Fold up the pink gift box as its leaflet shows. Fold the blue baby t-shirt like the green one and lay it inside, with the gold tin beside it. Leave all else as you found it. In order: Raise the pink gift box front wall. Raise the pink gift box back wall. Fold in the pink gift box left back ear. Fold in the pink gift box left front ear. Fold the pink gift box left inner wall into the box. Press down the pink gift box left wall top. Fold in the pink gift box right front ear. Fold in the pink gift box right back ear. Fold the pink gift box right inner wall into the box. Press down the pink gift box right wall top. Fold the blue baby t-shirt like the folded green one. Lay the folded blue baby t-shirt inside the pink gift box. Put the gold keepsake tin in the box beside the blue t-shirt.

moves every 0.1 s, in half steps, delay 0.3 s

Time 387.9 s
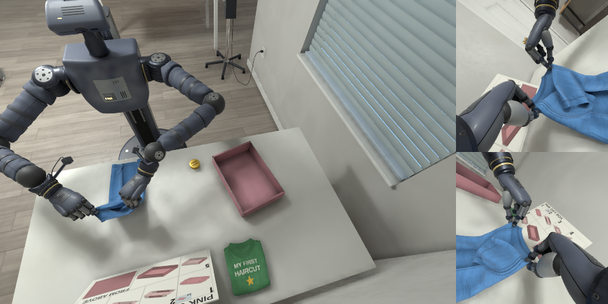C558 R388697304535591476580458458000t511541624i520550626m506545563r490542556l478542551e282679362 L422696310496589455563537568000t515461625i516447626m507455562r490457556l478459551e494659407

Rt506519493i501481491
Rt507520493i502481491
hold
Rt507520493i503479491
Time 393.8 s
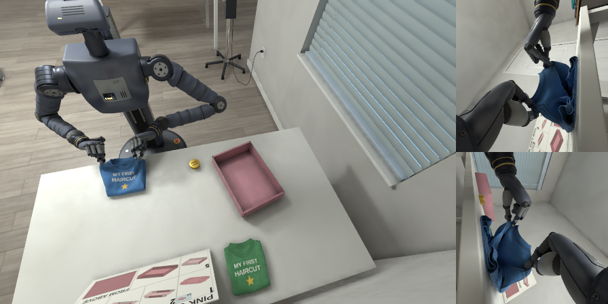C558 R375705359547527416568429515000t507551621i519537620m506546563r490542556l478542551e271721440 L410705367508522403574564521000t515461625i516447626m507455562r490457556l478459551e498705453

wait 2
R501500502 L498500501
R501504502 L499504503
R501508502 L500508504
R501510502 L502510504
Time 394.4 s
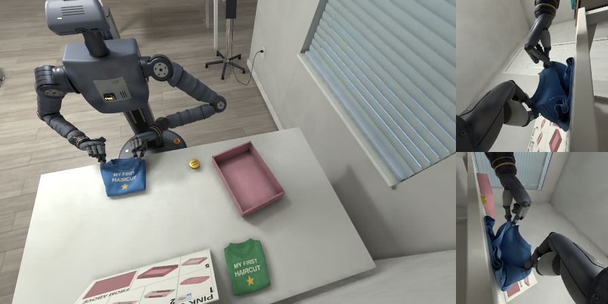C558 R375706360547527416568429515000t507551621i519537620m506546563r490542556l478542551e272721441 L410706367508522403574564521000t515461625i516447626m507455562r490457556l478459551e498705453

R500510504 L502510504
R500510504 L502510504
R500510504 L501510506
R502512504 L501510506
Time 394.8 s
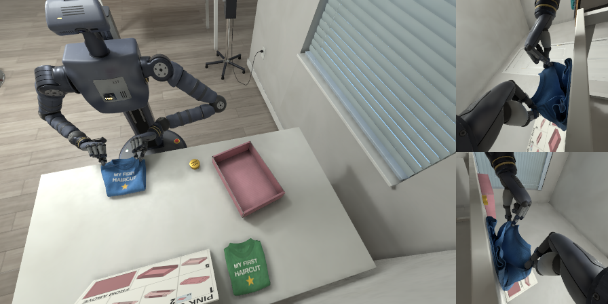C558 R376708360547527416568429515000t507551621i519537620m506546563r490542556l478542551e273722443 L410708368508522403574564521000t515461625i516447626m507455562r490457556l478459551e498706454

R502512504 L502512504
R502510504 L502512504
R499510503 L502510504
R499510503 L500510504
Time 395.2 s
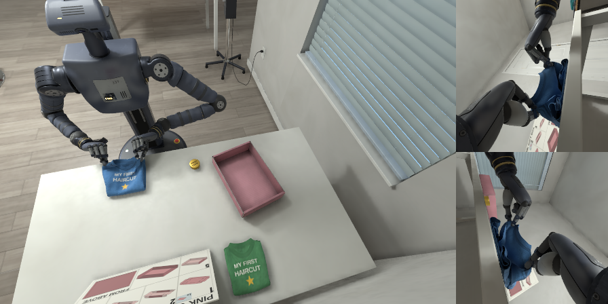C558 R376710361547527416568429515000t507551621i519537620m506546563r490542556l478542551e274722446 L411710369508522403574564521000t515461625i516447626m507455562r490457556l478459551e498706455

R502510504 L500510504
R502512504 L500512504
R500512504 L503510505
R499510503 L502510504
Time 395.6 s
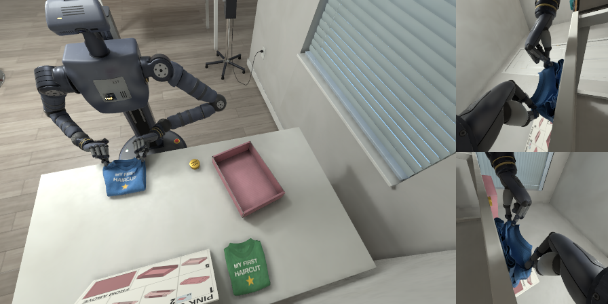C558 R376712362547527416568429515000t507551621i519537620m506546563r490542556l478542551e276723449 L411712369508522403574564521000t515461625i516447626m507455562r490457556l478459551e497706456

R501506502 L501508502
R501504502
hold
hold
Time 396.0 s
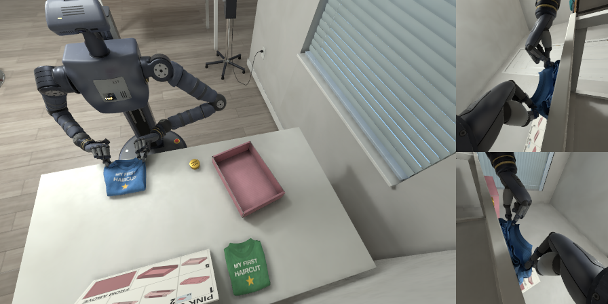C558 R376715362547527416568429515000t507551621i519537620m506546563r490542556l478542551e278723452 L411714370508522403574564521000t515461625i516447626m507455562r490457556l478459551e497706457

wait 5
Rt509509497i501495497 Lt502480492i503519492m500500501l500500501
Rt508498500i499506502m500500502r500499502l500499501 Lt501490496i501509496m500501504r500502502l501501502
Rt507484503i497521505m500499505r500498506l501498505 Lt500505499i499494499m500500507r500502506l501502505
Rt506477503i496525505m500496509r500498509l501498507 Lt499511499i497487499m500501510r500502509l501502507
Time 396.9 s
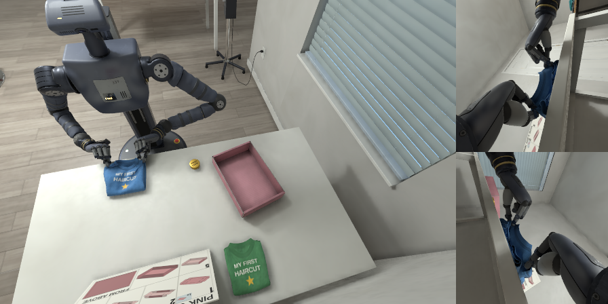C558 R376715363547527416568429515000t507551621i519537620m506546563r490542556l478542551e278723452 L411715371508522403574564521000t515461625i516447626m507455562r490457556l478459551e497706458

Rt507474504i496529506m500498509l501498506 Lt500513500i498486500l500501506
Rt509470505i494538508m500499507r500500504l500499504 Lm500501504r500500504
Rt511466507i493544510r500500502 Lt500504500i499496500m500500502r500500502l500500502
Rt513462507i493550510
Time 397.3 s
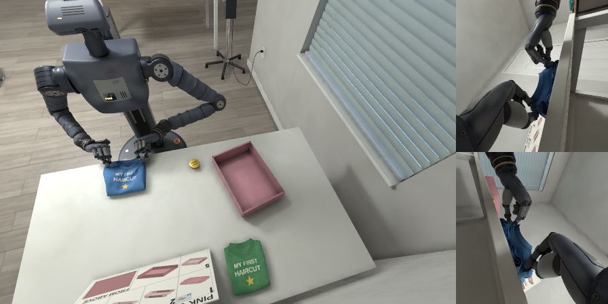C558 R376715363547527416568429515000t508550620i519538618m506545566r490541560l479540554e278723452 L411715371508522403574564521000t515462624i516445625m507455568r490459560l479460554e497706458

Rt515457508i492553511 Li500501500
Rt517453508i492555511
Rt519450508i492557511
Rt522449506i492559510 Lt500499500
Rt523449506i492561510
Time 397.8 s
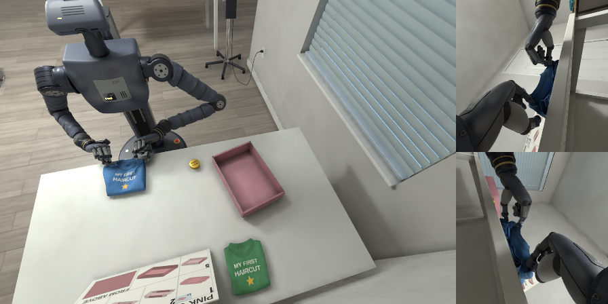C558 R376715363547527416568429515000t509549616i520538614m506543574r490540566l479539559e278723452 L411715371508522403574564521014t515473624i515433625m507456574r490460566l478461559e497706458

Rt525452504i492562510
Rt498500500i501491500
R500504500t493518498i504462498m500500498r500500498l500501498 L500500500
R498504501502500499500t493528496i506455494m500500497r500500497l501500497 L500498500
